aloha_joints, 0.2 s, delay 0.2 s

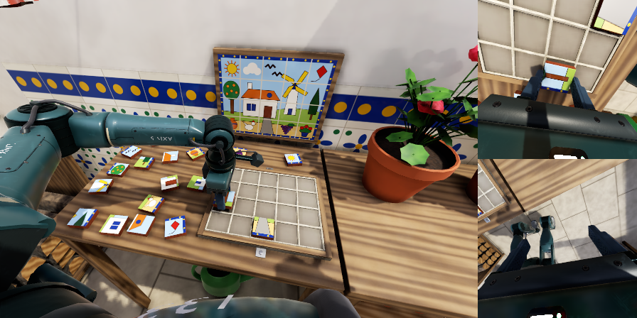R joints -9 117 32 129 -56 89 -132, 303 -286 1081, 0 0 -100, 0 -100 0, 110. L joints 80 50 -92 111 -100 83 -17, 421 201 848, 1 0 -100, -98 -19 0, 51. Torso joints 361. Base. Head 22 41. Camera 107 31 1297, 70 28 -66, 37 -93 0
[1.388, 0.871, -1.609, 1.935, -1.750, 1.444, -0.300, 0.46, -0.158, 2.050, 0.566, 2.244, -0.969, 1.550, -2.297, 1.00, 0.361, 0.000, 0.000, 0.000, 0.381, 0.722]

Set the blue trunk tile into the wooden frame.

[1.388, 0.867, -1.652, 1.923, -1.764, 1.402, -0.302, 0.39, -0.157, 2.050, 0.567, 2.243, -0.968, 1.551, -2.297, 1.00, 0.361, 0.000, 0.000, 0.000, 0.380, 0.722]
